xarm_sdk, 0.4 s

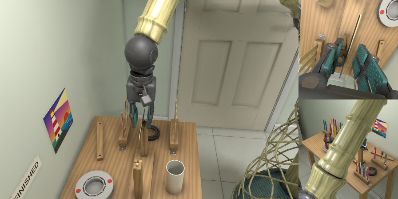R 760 -196 194, 1 1 -100, 89 -46 0, 32. Base. Camera 952 330 691, -30 -74 -60, -93 38 0
arm.set_servo_cartesian([760.5, -195.9, 194.2, 179.8, -0.7, 62.4])
arm.set_gripper_position(243)
base.move(0.0, 0.0, 0.0)

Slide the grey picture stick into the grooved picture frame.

arm.set_servo_cartesian([754.5, -207.9, 195.0, 179.8, -0.2, 62.0])
